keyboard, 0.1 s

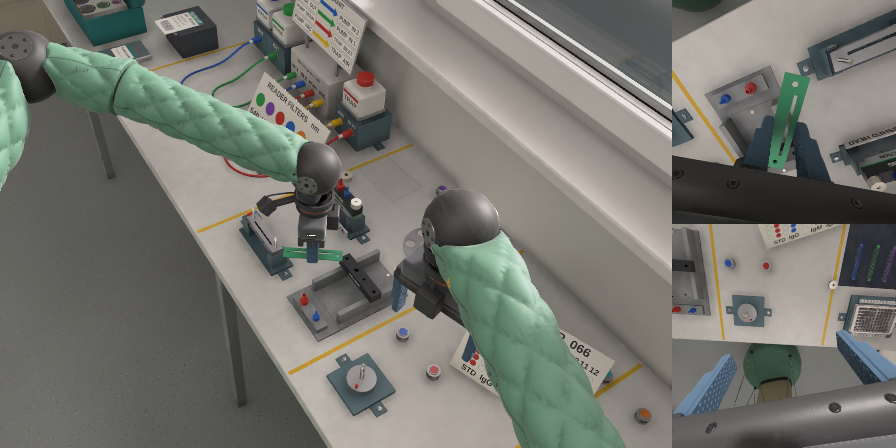R 167 778 521, 0 100 0, 75 0 -66, 110. L -4 962 808, 0 100 0, 6 0 100, 23. Camera 1072, 3 74 67, 100 -4 0

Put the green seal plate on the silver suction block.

L> a6 r1 w6 q8 x3
